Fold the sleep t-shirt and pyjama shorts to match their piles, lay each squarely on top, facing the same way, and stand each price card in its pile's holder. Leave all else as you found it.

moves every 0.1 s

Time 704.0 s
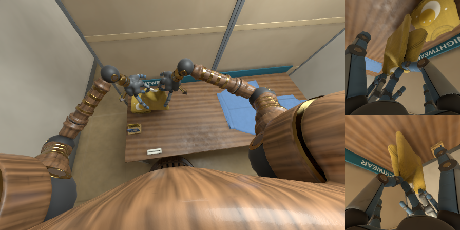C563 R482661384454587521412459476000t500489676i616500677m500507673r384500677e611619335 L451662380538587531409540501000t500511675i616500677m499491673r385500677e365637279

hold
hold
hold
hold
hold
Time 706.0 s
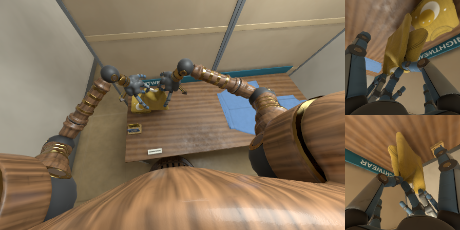C563 R483662384455587521412459476000t500489676i616500677m500507673r384500677e612619335 L452662380539587531409541501000t500511675i616500677m499491673r385500677e366637279

hold
R496499500 L497499500
R493499501 L493499502
R491499502 L490499503
R490499503 L489499503
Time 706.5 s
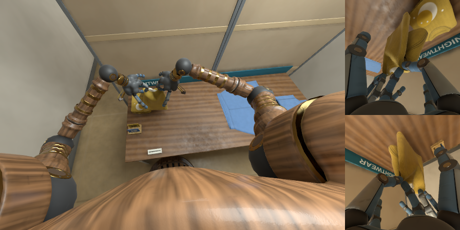C563 R480662385455587520412459476000t500489676i616500677m500507673r384500677e609619337 L449662381539587532409541501000t500511675i616500677m499491673r385500677e365636279

R488499504501501500500 L488499504501501500500
R487499505 L487500505
R485499506 L485500506
R483499507 L482499508
R481499509501501500500 L480499510501500500500
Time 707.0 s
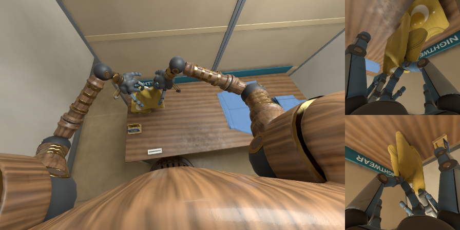C563 R472662388455587521411460477000t500489676i616500677m500507673r384500677e602618342 L441662385539586532409541502000t500511675i616500677m499491673r385500677e363634277

R479499510502501501500 L479499511501501500500
R479499512 L479499513501501501500
R479500514501501500500 L479498515
R479499516 L479499517501500500500
R480499517502501500500e478492513 L479499518502501500500
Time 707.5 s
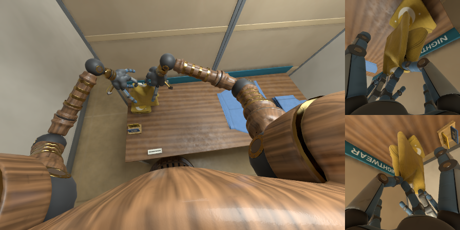C563 R460662396455586523411460478000t500489676i616500677m500507673r384500677e590617348 L429662393539586532409540504000t500511675i616500677m499491673r385500677e360631279

R481499518502501501500e479492511 L480499519
R483498519502501501500 L483499520
R486499520 L486499521501501501500
R488500521501501501500 L487499521e499487517
R490501520 L489500520501500500500e500489516
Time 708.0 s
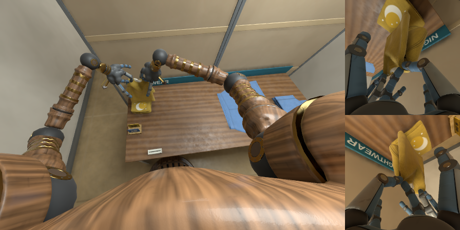C563 R451662408455586525411460478000t500489676i616500677m500507673r384500677e579613353 L419662405540586532408540506000t500511675i616500677m499491673r385500677e360625285

R491502518501501500500 L489501520502500500500e502492515
R491502517502501500500 L491503517
R493502515 L493503515
R495502513 L494502514
R496502512 L496502512501500501500
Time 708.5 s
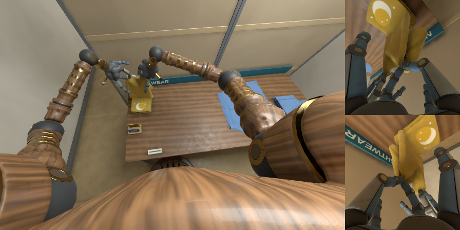C563 R446664418456586527411460479000t500489676i616500677m500507673r384500677e572611355 L414664415540585533409540507000t500511675i616500677m499491673r385500677e361621291

R497502510501501500500 L497502510
R498502508 L497501509501500500500
R498501507 L498501507
R498501505 L499501506
R500500503
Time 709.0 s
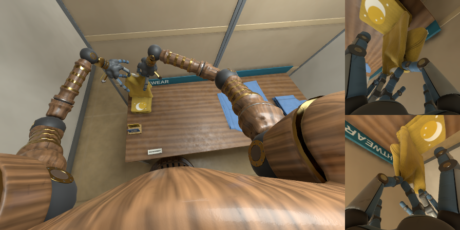C563 R443665423456586528410461479000t500489676i616500677m500507673r384500677e568610356 L412666421540585534409540508000t500511675i616500677m499491673r385500677e362620295

hold
hold
hold
hold
L501499499
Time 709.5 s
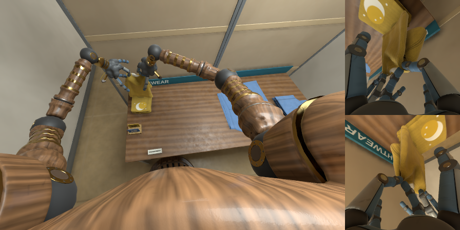C563 R443665423456585528410461479000t500489676i616500677m500507673r384500677e568610356 L412666421540585534409540507000t500511675i616500677m499491673r385500677e362620295

L501499499500501500500
hold
hold
hold
hold
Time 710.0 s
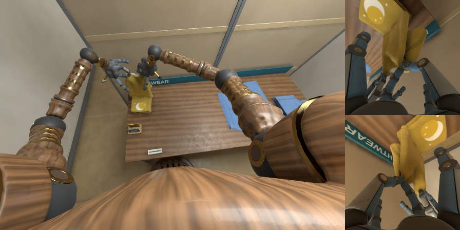C563 R443665423456585528410461479000t500489676i616500677m500507673r384500677e568610356 L412666421540585534409540508000t500511675i616500677m499491673r385500677e362620295

hold
hold
hold
hold
R502501499e498498501 L502500499
R502502499e498498501 L502502498500499500500
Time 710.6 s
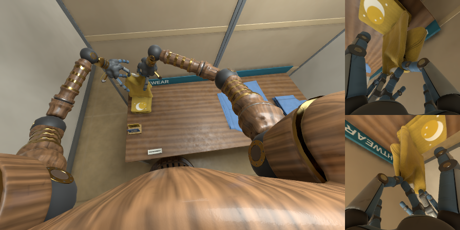C563 R444666423456585528410461479000t500489676i616500677m500507673r384500677e568610356 L412666421540585534409540508000t500511675i616500677m499491673r385500677e363620295

R502503499500499501500 L502504498
R502505499 L502504498500499500500
R502506499500499500500 L502505497
R502507498500498500500 L502506497500499500500
R502508498 L502507497500498500500
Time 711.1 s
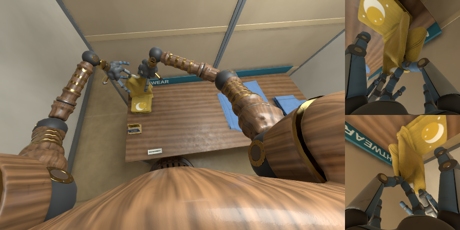C563 R444670423455585526411460477000t500489676i616500677m500507673r384500677e569611356 L412670420540585534409540506000t500511675i616500677m499491673r385500677e363622294

R502508498500499500500 L502508496
R502509496 L503509495501499501500
R502510494 L502510494e501503498
R502511492 L501511492500500500500
R501511491 L501511491
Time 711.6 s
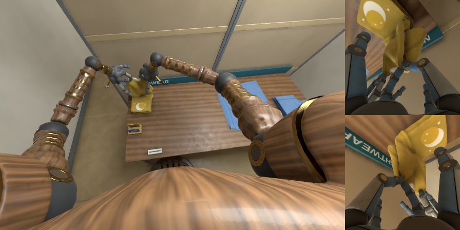C563 R444676421455585526411460476000t500489676i616500677m500507673r384500677e569615354 L412676417539585535408540505000t500511675i616500677m499491673r385500677e363625290

R501512491 L502511491
R502511491 L501511492
R502511490 L501511492
R502510491500501500500e498504498 L502509491499501500500
R501508492 L501508492
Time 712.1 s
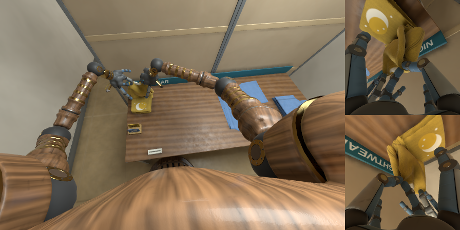C563 R444682416455585527411460477000t500489676i616500677m500507673r384500677e570619351 L412682413539585534408540505000t500511675i616500677m499491673r385500677e364630287

R501506492499500500500 L501507493
R501506492 L501506493
R501505494 L501505494499501500500
R501504494500501500500 L501504495
R502503495 L501503495
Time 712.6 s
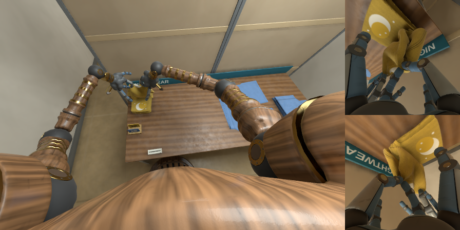C563 R444686413455585526411460478000t500489676i616500677m500507673r384500677e570621350 L412686410540586533409540506000t500511675i616500677m499491673r385500677e365632284

R502503496 L502502495
R501502496 L501502496
hold
hold
hold
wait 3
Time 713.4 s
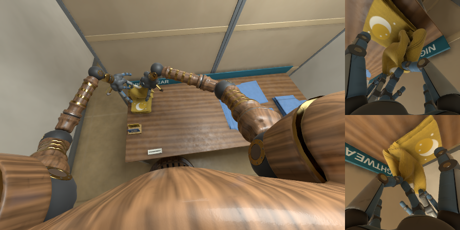C563 R444687412455586526411460478000t500489676i616500677m500507673r384500677e570622349 L412687410540586533409540506000t500511675i616500677m499491673r385500677e365633283

R502500497499500500500 L502500497
R502502495 L502502495499500500500
R501503493499500500500 L501503493
R501504492499500500500 L501503492499500500500
R501505490498501500500 L501504491498501500500
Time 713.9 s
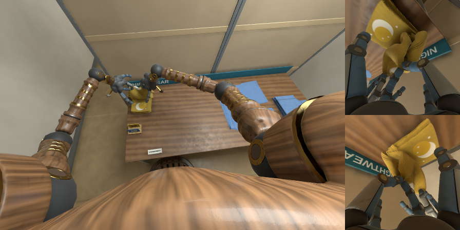C563 R444689410455586524411460479000t500489676i616500677m500507673r384500677e571623349 L412689407540586532409540505000t500511675i616500677m499491673r385500677e365634282

R501506489498501500500 L501505490498501500500
R501507488498500500500 L501507488497500500500
R502508486497500500500 L502508486497500500500
R502509485497500499500e499502499 L501509485497501500500e499501497
R501510483497500499500 L501510484497501500500e499501497
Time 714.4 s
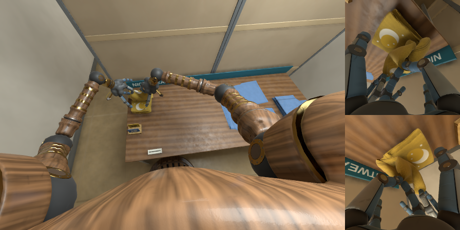C563 R444694402456588520410460482000t500489676i616500677m500507673r384500677e571626347 L412694400540588527409541504000t500511675i616500677m499491673r385500677e365635278

R501511482496501500500 L501511483496501500500e500502496
R501512482496501500500 L501512482495501500500e501503496
R502512482495500500500 L501512482495500500500e502503496
R502512482495500500500 L502512482495500500500e502503497
R501512482495500499500 L501512482495500500500e501502498
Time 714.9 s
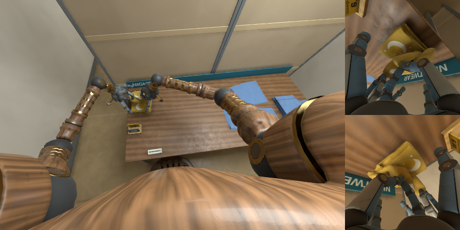C563 R444701393457589513410458486000t500489676i616500677m500507673r384500677e571630344 L412701390541589519409541501000t500511675i616500677m499491673r385500677e365638274

R500511483495500499500 L501511484495500499500
R501510485495500500500 L501509486495500499500
R501509486495500500500 L501509486495501500500
R501508488496500500500 L501508488496501500500
R501507490497500500500 L501507490497500500500
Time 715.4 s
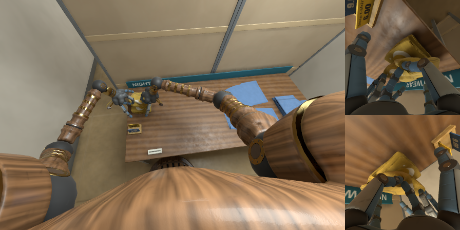C563 R444707385457590505410458490000t500489676i616500677m500507673r384500677e570633341 L412707383542590511409542498000t500511675i616500677m499491673r385500677e366639272

R502506491497500500500 L501505491497500500500
R502504493 L501504492497500500500
R501503494498500500500 L501503494
R501503494 L501502495499500500500
L501501496499500500500
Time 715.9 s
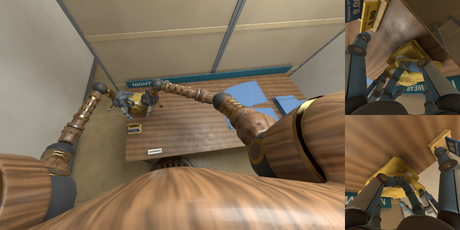C563 R444709382457590502410458492000t500489676i616500677m500507673r384500677e570635340 L412709380542590508409542496000t500511675i616500677m499491673r385500677e366640271

hold
R501499499
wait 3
R501500498 L501500498
R501502497499500500500 L501501497499500500500
R501504496 L501503497
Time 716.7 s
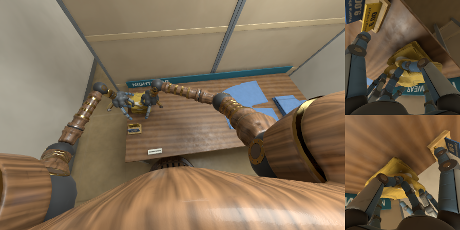C563 R444710381457590501410458492000t500489676i616500677m500507673r384500677e570635339 L412710379542590507410542496000t500511675i616500677m499491673r385500677e366640271

R501504496498500500500 L501504496499500500500
R501505496498500500500 L501506496498500500500
R501507497498500500500 L501507496497500500500
R501508498497500500500 L501508498497500500500
R501508500497500500500 L500508499498500500500
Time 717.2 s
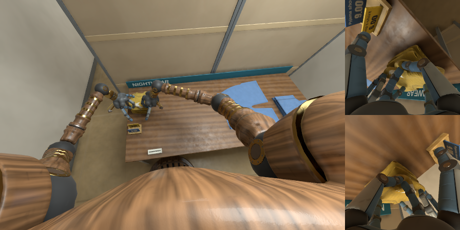C563 R444714380458590497410457494000t500489676i616500677m500507673r384500677e568636339 L412715378542591503410542494000t500511675i616500677m499491673r385500677e367641272

R501508501 L500508501498500500500
R500507502499500500500 L501507502498500500500
R500506503498500500500 L501505503
R501505503 L500504503499500501500
R501503503 L500503503
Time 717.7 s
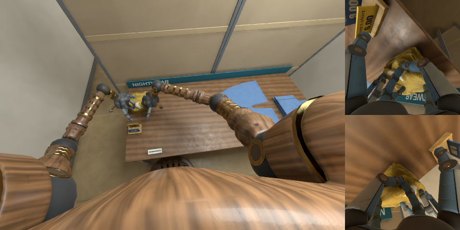C563 R444718382458590494410457495000t500489676i616500677m500507673r384500677e566637339 L412718379542591500410542493000t500511675i616500677m499491673r385500677e369640276

R501502502 L501502502499500500500
hold
R501500499499500500500
Re496495505
hold
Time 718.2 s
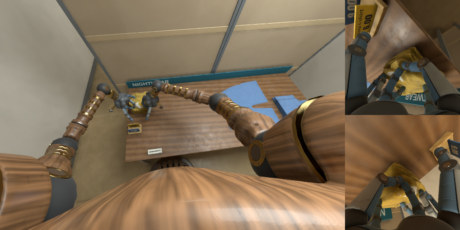C563 R444719382458590494410457495000t500489676i616500677m500507673r385500677e565636340 L412719380542591500410542493000t500511675i616500677m499491673r385499677e369640277

hold
hold
R502499500 L500500499499499500500
R504499500t500521485m500473479 L498500500498499500500
R505500500499500499500t500519487m500476482 L498500500498499501500
R504500500t500518488m500477483r499499499 L498499499498499501500t500482487m501526480
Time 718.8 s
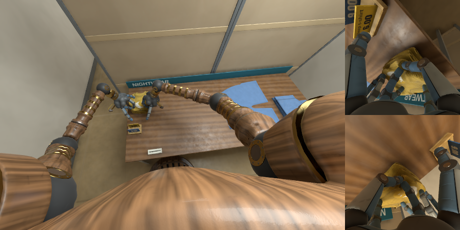C563 R444719382458591494409458495000t500489676i616500677m500507673r385501678e566636340 L411719380542591500410542491000t500511675i616500677m499491673r385498677e369640277

R504499500t500513492i508500496m500484489r492499496 L497499499t500484489m501523483
R505499500499500500500t500502498i517500491m500500499r483498491 L497500499498498500500t500485490m500522485r499503500
R505500499t500494502i522500487m500511505r477498487 L498500499t500490494i507500496m500515491r491503496
R505499500499500499500t500492503i519500487m500513506r479499486 L497500499497498501500t500501500i517500491m501500500r479503489
R504499500t500490503i514500489m500515505r482499485 L496500499t500509503i528500482m501489504r477503486
